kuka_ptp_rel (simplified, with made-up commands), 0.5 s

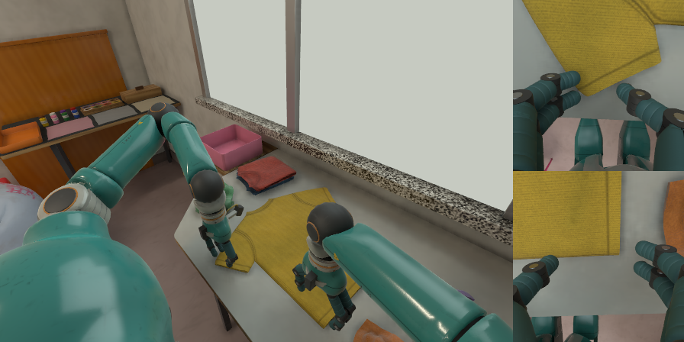R joints 126 80 -82 128 -78 83 -14, 425 -181 51, -1 1 -100, -1 -100 -1, 79, tips 0 -51 146, 12 45 147, -12 45 147. L joints 134 59 -87 136 -80 77 14, 347 75 34, 0 0 -100, 0 -100 0, 37, tips 0 27 145, 12 -26 147, -12 -26 147. Torso joints 274. Base. Camera 166 -349 598, 50 66 -56, 77 -64 -8

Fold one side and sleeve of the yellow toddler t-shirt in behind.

R: PTP_REL {A1 -0.82, A2 -0.18, A3 -0.31, A4 0.26, A5 -0.98, A6 -0.64, A7 0.27}
R: GRIP(51.5)
R: SET_thumb({thumb_x 0.0, thumb_y 12.7, thumb_z 0.1})
R: SET_index({index_x 0.0, index_y -8.5, index_z 0.1})
R: SET_middle({middle_x 0.0, middle_y -8.5, middle_z 0.1})
L: PTP_REL {A1 -0.38, A2 -0.03, A3 -0.23, A4 0.04, A5 -0.56, A6 -0.14, A7 0.03}
L: GRIP(36.9)
